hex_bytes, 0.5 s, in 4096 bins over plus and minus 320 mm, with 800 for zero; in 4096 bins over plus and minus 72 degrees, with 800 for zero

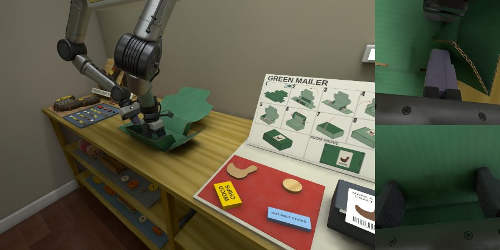R -187 463 785, 0 100 0, 75 0 -66, 90. L -278 420 860, 41 84 -36, -66 0 -75, 0. Base. Camera 478, -3 45 89, 100 7 0

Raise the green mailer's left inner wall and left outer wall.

8008008008008008000B27AB70E66B8367BE7BDFFF800800800
